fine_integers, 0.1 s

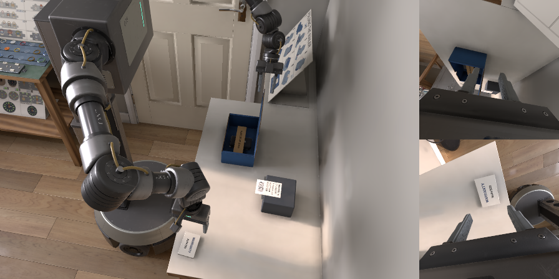R 400 -457 87, 0 0 -100, -99 12 0, 78. L 596 189 145, -2 -57 -82, 100 -2 0, 44. Base. Camera 542 -981 1156, -10 64 -76, 99 16 0
39957,-45716,8727,20855,-23461,61,7828,59629,18918,14529,18974,18526,-6036,4414,0,0,0

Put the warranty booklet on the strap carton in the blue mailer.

39173,-48904,8606,20838,-23524,25,7828,59646,18923,14520,18975,18529,-6035,4413,5,-2,2
